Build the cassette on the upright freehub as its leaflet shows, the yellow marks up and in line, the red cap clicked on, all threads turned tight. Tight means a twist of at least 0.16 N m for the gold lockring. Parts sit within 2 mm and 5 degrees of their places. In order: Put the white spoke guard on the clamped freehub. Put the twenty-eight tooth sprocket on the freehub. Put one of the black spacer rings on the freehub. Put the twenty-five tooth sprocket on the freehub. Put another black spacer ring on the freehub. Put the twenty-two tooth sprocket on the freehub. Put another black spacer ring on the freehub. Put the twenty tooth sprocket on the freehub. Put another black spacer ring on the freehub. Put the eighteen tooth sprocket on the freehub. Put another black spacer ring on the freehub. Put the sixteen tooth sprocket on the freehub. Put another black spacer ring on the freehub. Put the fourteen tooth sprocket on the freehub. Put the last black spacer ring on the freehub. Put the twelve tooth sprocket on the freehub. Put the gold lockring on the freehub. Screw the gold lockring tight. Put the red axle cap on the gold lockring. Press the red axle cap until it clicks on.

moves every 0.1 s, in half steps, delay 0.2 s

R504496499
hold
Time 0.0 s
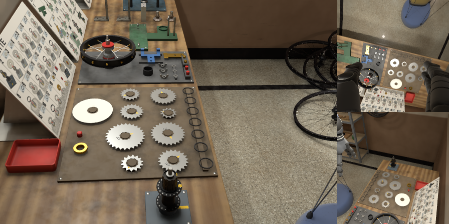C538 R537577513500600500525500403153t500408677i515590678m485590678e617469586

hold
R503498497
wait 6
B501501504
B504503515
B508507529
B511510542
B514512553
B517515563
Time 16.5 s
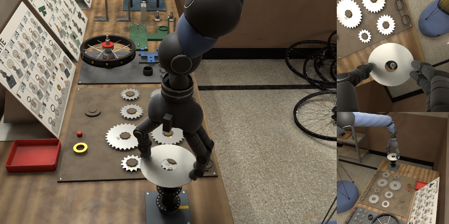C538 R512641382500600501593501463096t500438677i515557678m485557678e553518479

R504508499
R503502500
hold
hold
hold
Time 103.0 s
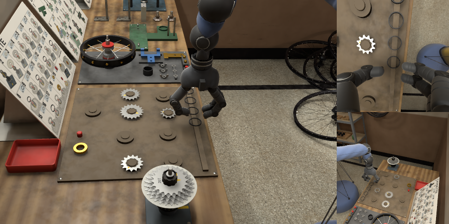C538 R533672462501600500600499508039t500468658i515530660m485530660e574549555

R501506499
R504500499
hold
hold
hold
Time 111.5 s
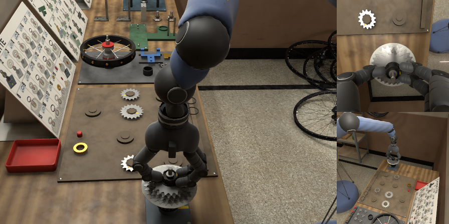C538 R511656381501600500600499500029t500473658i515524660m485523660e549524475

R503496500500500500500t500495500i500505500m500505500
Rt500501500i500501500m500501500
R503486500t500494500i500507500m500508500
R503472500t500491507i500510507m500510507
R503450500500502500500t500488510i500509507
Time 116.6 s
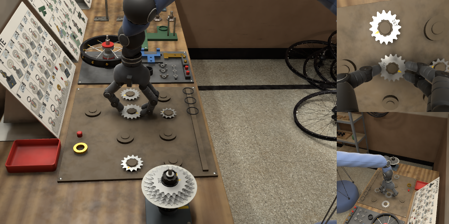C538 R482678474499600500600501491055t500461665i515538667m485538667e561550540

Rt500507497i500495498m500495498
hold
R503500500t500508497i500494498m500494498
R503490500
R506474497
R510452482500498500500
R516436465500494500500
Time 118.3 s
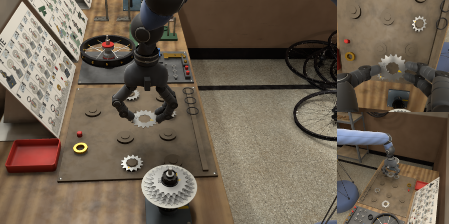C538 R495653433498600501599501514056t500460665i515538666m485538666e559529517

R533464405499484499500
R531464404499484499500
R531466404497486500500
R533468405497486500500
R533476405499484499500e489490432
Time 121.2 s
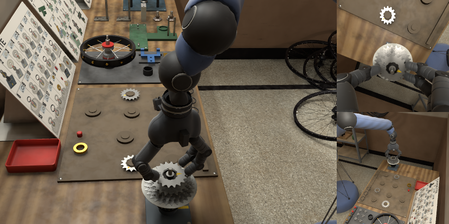C538 R511649381499600499591502542056t500460665i515538666m485538666e551520477

R503498500
R504496499
R503498497
hold
hold
R504496501
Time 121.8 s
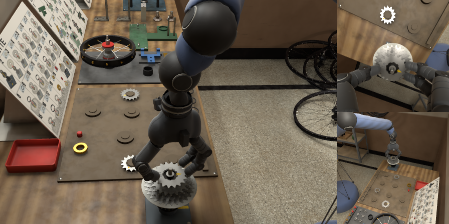C538 R511650381499600499591502542056t500460665i515538666m485538666e551520477

hold
R503498500500502500500
hold
R503498500
hold
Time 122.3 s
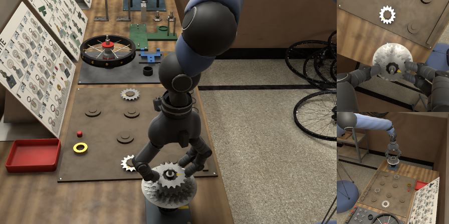C538 R511650381499600499591501541056t500460665i515538666m485538666e551520477

hold
R503500500
R503504500
R503508500
R503510500
R503510500
R503506500
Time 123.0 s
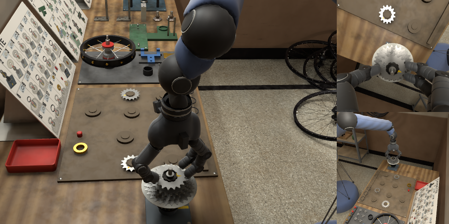C538 R511651381499600499591501541056t500460665i515538666m485538666e551521476

hold
hold
R503496500500498500500
Rt500506499i500496500m500496500
Rt500501503i500501503m500500503
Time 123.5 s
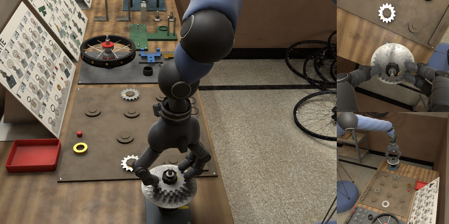C538 R511653381499600499591501541056t500460665i515538666m485538666e550521476

R504494501t500498504i500503505m500503505
R504486501i500504504m500504504
R503476500500502500500m500504503
R503454500t500499500
R506438506500504500500t500501498i500496493m500496493
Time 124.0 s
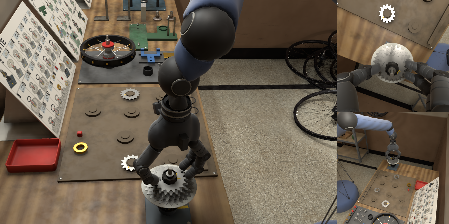C538 R511652381499600499591501542061t500458669i515541671m485541671e551521476

R510442524501506501500t500505492i500488489m500488488
R513460547501508501500t500510492i500497498m500496497e511498548
R517482571500508500500t500503498m500501503
R520500591501508499500t500497501i500500497m500499497
R523512599501508499500t500503497m500497494
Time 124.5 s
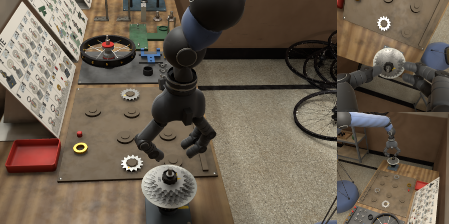C538 R513640389498600499593502537048t500465662i515535665m485535665e555516484

R525520599501510499500t500501495
R525524599501510499500t500503496i500497498m500498498
R525528596501508499500i500497499m500497499e508552593
R524530598503508500500m500497500e510560595
R524530598503508500500t500502500i500498500
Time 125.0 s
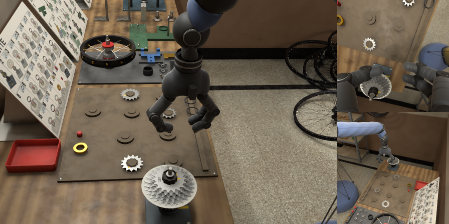C538 R518644413499600499596501529045t500466659i515533660m485533660e559524511

R523526593503508500500
R521524586504508499500t500502500
R518522575504508499500
R516520566503506500500e524534555
R516518564503506500500e535498541
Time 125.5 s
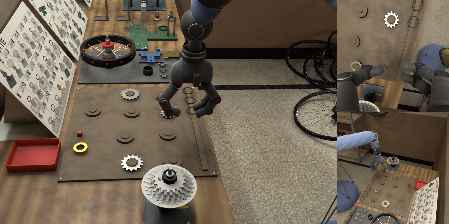C538 R524653441500600499598501522040t500468659i515530660m485530660e564541537

R518518566503506500500e548464531
R521522575501506499500e561438524
R521526583501508499500e566430521
R520534588500510500500e559462528
R520544585500510500500
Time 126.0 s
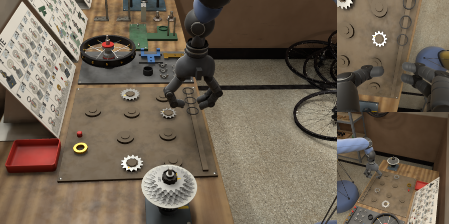C538 R528660460500600500599500516040t500468659i515530660m485530660e575538549

R516548564500508500500
R511546540
R506538520503502500500
R504528507
R504516501500502500500
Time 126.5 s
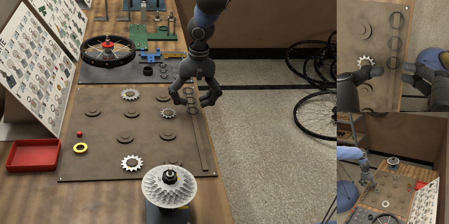C538 R532673477501600500600499509040t500468659i515530660m485530660e586535556

R503508500
hold
hold
hold
hold
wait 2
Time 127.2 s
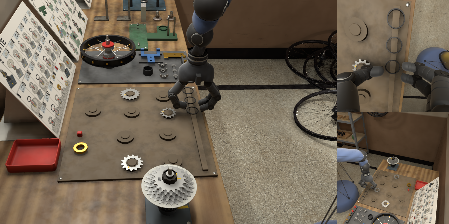C538 R532677477501600500600499508040t500468659i515530660m485530660e584537557

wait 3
R503508500
R503518500
R501516501
R501508501
R503502500
hold
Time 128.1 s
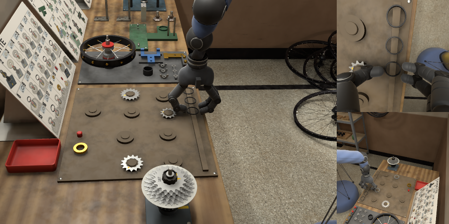C538 R532680477501600500600499508040t500468659i515530660m485530660e583539557

hold
Rt500505500i500495500m500495500
hold
Ri500495500m500495500
Rt500499500i500495500m500495500
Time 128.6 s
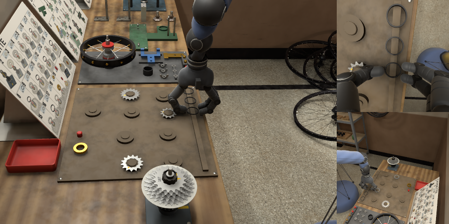C538 R532681478501600500600499508035t500470659i515528660m485528660e583540557

Rt500500499i500499499m500499499
Rt500501499i500499499m500499499
Rt500503498
Rt500504499i500498500m500498500
hold
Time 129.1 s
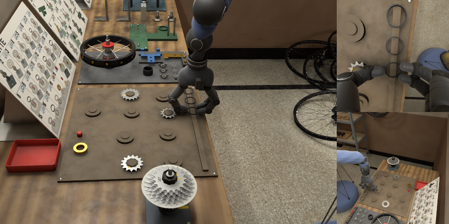C538 R532681478501600500600499508031t500471658i515525660m485525660e583540557

hold
R503488500i500497499
R501474496m500498499
R499452479501508501500i500497499m500497499
R494436460501516501500
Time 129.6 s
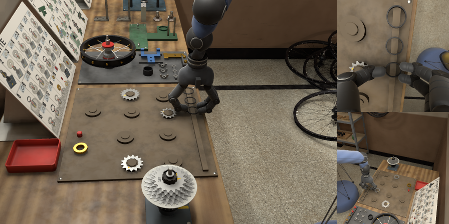C538 R532679477501600500600499508029t500473658i515525660m485524660e583539557

R489436435500526500500
R483446418499534499500e453514467
R483462418499534499500e445528465
R486472424500530500500e445540470
R489476429500528500500e452524463
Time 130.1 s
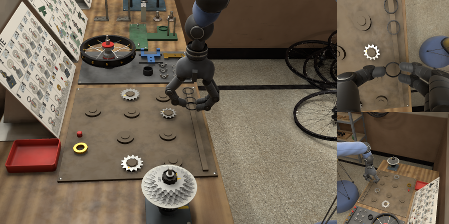C538 R528664462501600500599499486029t500473658i515524660m485524660e579538552

R489474429500528500500
R487474431500528500500e459502453
R487474428499528501500e463498452
R486474424497532500500
R484470419497534500500
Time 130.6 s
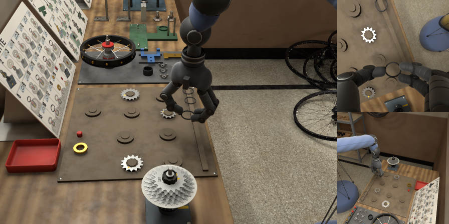C538 R524658443501600500592499460029t500473658i515524660m485523660e566540539

R484468411499536501500
R483466404499538501500
R482464400497540500500
R479464400497540500500
R477466401499540501500
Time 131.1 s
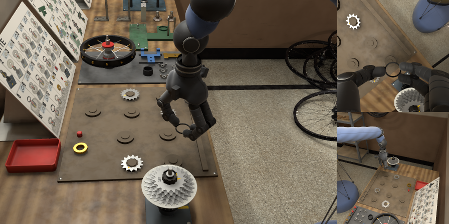C538 R519651418501600500573500432028t500473658i515524660m485523660e558529517

R480468401499540501500
R482470402497542500500
R483478409497540500500
R486496426499534501500
R490516448499526501500
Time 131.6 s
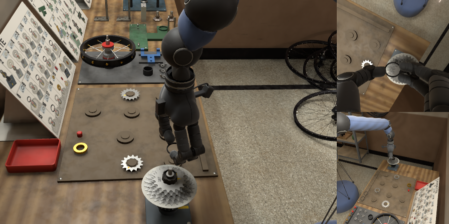C538 R513643391501600500541500409028t500473658i515523660m485523660e554520490

R496526473499516501500
R500528492
R503520500
R503510500
R504502499
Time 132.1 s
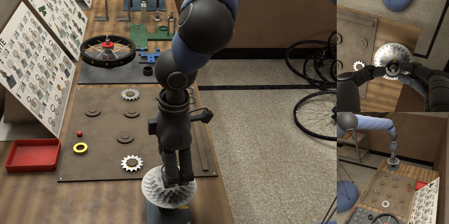C538 R511648381500600500525500403028t500473658i515523660m485523660e550522477

R504498499499500501500
hold
R501496501
hold
hold
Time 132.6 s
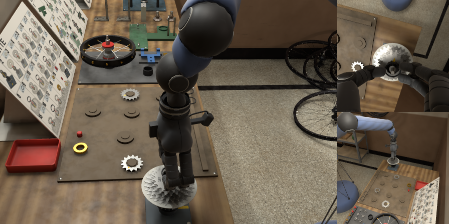C538 R511650381500600499526499403028t500473658i515523660m485523660e549523478

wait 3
R503498500
R503504500
R504506501
R504504501
R503502500
hold
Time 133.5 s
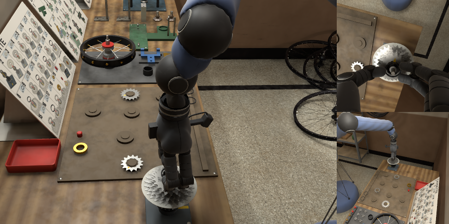C538 R511651381500600499526499403028t500473658i515523660m485523660e549524478

R504502499
R503506500
R503508500e489518500
R503508500
R504508501
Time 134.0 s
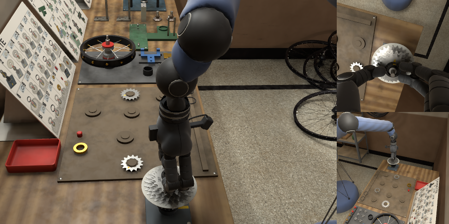C538 R511653381500600499526499403028t500473658i515523660m485523660e549524478

hold
R503498500
hold
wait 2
R503496500500498500500t500501500i500499500m500499500
Rt500499500i500501500m500501500
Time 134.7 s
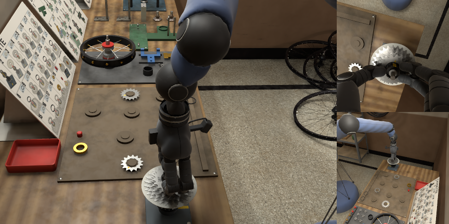C538 R511655381500600499526499403028t500473658i515523660m485523660e547526478

R503496500500502500500t500497500i500503500m500503500
R503496500500502500500t500496500i500504500m500504500
R503494500500498500500t500500499i500500499m500500499
R503486500t500494500i500507500m500508500
R503472500500502500500t500491506i500513507m500513507
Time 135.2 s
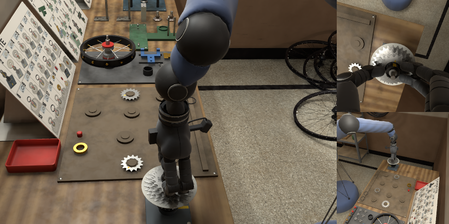C538 R511655381500600499526499403034t500470658i515526660m485526660e547526478

R504452501500508500500t500490507
R503438506500512500500
R496444521500518500500
R491460542501526501500
R484480566501530501500
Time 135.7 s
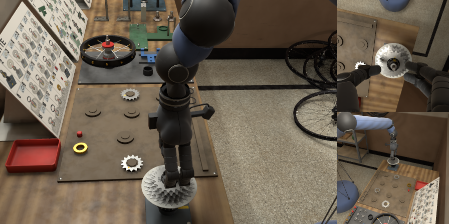C538 R511644382500600499520499402056t500460665i515539666m485538666e550522480

R479496586501530499500
R474508596501530499500
R476514598501530501500
R477518599501530501500e513516564
R477518599503530500500e516512561
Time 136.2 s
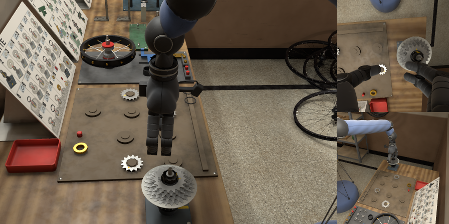C538 R505642401500600499495499400056t500460665i515539667m485538667e552525497

R477516596503530500500e513522561
R476520598503530500500e517514554
R474522599503530500500e518514552
R474518599501530501500e514528559
R476520600501530501500e517522554
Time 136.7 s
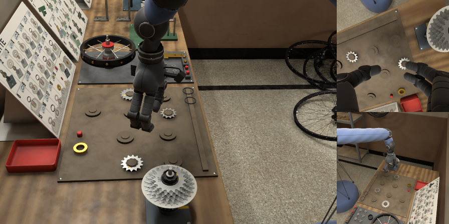C538 R497649431501600499464500407056t500460665i515539667m485538667e557530516

R476518598503530500500e520508540
R476518598503530500500e518516541
R476518598503530500500e516526544
R474520599503530500500e518506530
R474520599504530501500e517500525
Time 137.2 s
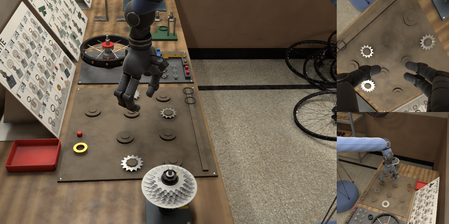C538 R490655458501600499439500421056t500460665i515539667m485538667e563535532

R474516599503530503500e514516531
R476522598501530501500e510530535
R476530595501530501500
R479536586503530500500
R486542565503526500500
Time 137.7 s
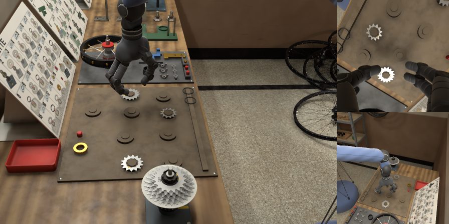C538 R483661482501600500421501439056t500460665i515539667m485538667e569539542

R491544542501522501500
R496536521501512501500
R500528508501504501500
R504516501
R504506499
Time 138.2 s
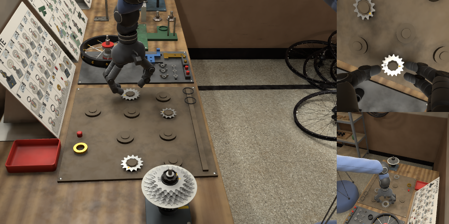C538 R478673498502600500409501458056t500460665i515539667m485538667e569548548

R503500500
hold
hold
hold
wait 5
R503506500
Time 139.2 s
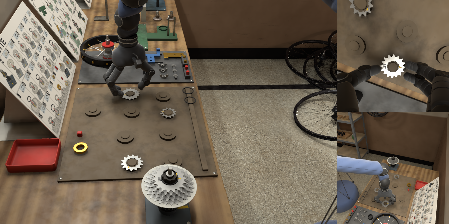C538 R478675499501600500409501458056t500460665i515539667m485538667e568550549

R503514500
R503514500
R503508500
hold
R503498500t500501499i500496493
R503500500t500503499i500498500m500498500
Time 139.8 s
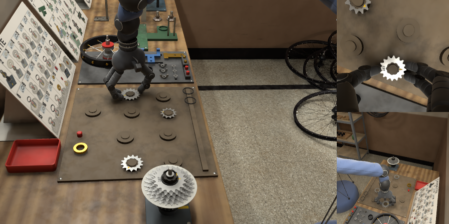C538 R478679499501600500409501458056t500460665i515539667m485538667e567552549

Rt500504498i500498500m500497499
R503500500i500499503
Rt500504499i500498501
Rt500503499
Ri500499500
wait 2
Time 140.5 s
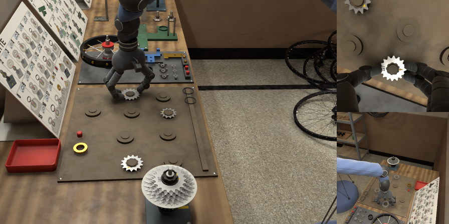C538 R478679499501600500409501458052t500463663i515536665m485537666e567552549

R504490499
R506476497500498500500e497490492
R510454482500488500500m500498499e499474484
R516436462500476500500t500503499i500498499e497466477
R521436436500458500500i500497499m500497499e494456466
R527448417500442500500t500504499e487458456
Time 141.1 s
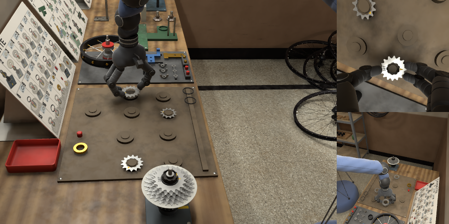C538 R479673496501600500412501452051t500463663i515537665m485537666e568548548

R527460405500436500500i500496499
R528468404500434500500t500505498m500496499
R531470401499432499500t500506498
R531470401499432499500
R530470400499434499500
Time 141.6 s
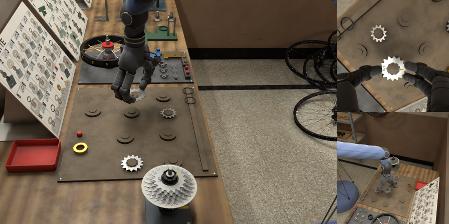C538 R485662475500600502445502416051t500463663i515536665m485536665e567535537

R531470401499434499500e486456432
R530470400497432500500e489456429
R530470402497434500500
R530470402497434500500
R530470402497434500500
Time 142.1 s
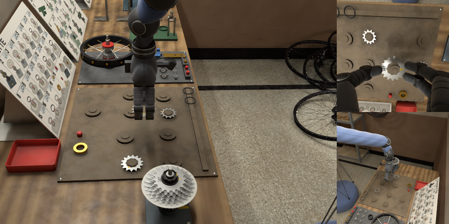C538 R493654445500600502513502401050t500464663i515536665m485536665e564522518

R528470401499434499500
R530470400499434499500e490480434
R530470400497434500500e482500450
R528470404497434500500e475514460
R528472404497434500500e472520458
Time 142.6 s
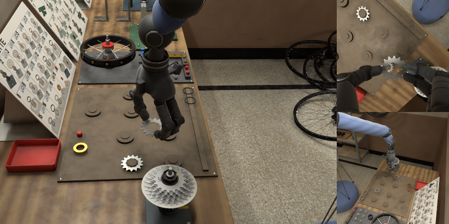C538 R501647417499600502569502428050t500464663i515536665m485536665e563511498

R530476402500436500500e473518450
R530480402500436500500e467526450
R528488407499436499500e463536455
R523506429499446499500e470530459
R516522453499462501500
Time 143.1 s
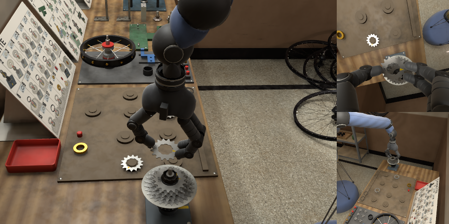C538 R508641390498600501599502483050t500464663i515536665m485536665e557514484

R510526476499480501500
R506526492497492500500
R504518499
R503510503500500500500
R503500500
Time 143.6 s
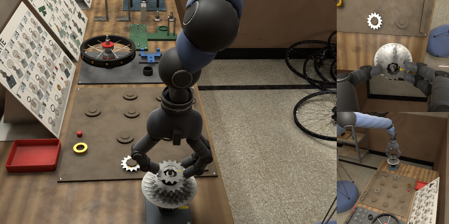C538 R511648381499600500600501508050t500464663i515536665m485536665e552518476

hold
hold
hold
hold
hold
